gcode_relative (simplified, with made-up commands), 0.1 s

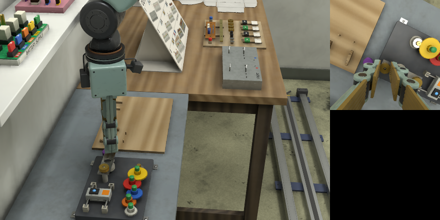R 781 -44 82, 2 0 -100, -30 95 -1, 22. Base. Camera 542 870 759, 9 -84 -53, -99 -10 0

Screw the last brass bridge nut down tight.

G91 G1 X0.0 Y0.0 Z0.0 A-0.5 B-0.1 C7.8 S32.4
